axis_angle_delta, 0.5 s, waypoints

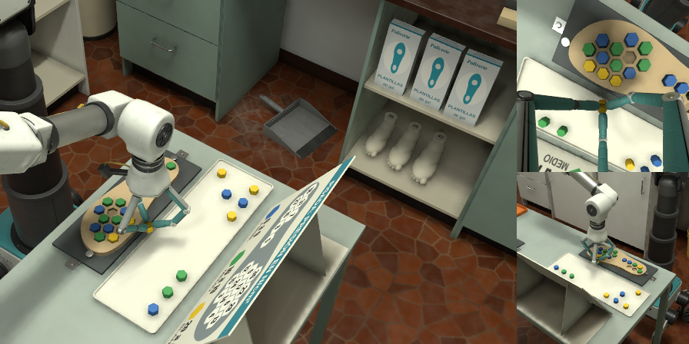R 440 -97 20, 0 -5 -100, 2 100 -5, 12, tips 0 -12 166, 11 6 167, -11 7 167. Camera 979 -755 1143, -29 61 -74, 86 51 9

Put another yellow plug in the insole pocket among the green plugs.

position: -8.9 0.0 0.1; rotation: -0.64 0.46 0.61 0.2; gripper: 0.0; thumb: 0.0 0.5 -0.2; index: -0.8 -0.4 -0.4; middle: 0.8 -0.4 -0.4
